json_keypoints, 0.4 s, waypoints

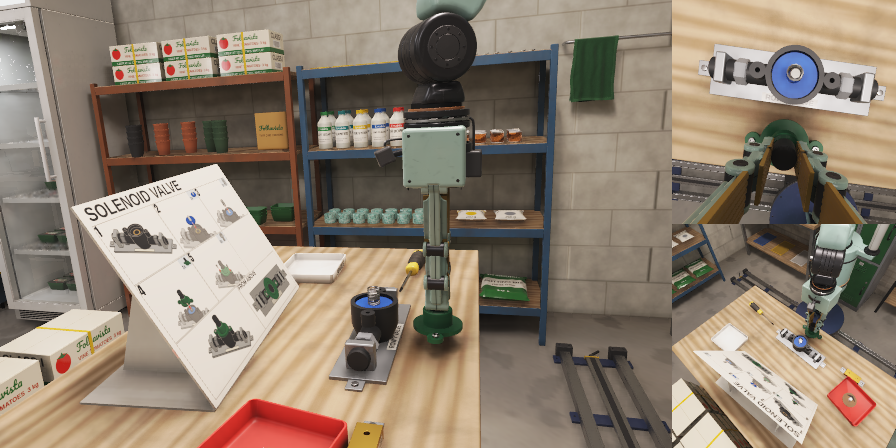R 572 247 88, 0 0 -100, 0 -100 0, 28. Camera 520 949 362, 27 -93 -23, -96 -27 -6
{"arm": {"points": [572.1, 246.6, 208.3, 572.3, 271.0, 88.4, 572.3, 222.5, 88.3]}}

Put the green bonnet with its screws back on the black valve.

{"arm": {"points": [583.2, 247.2, 268.4, 582.9, 257.0, 148.4, 583.1, 237.0, 148.5]}}
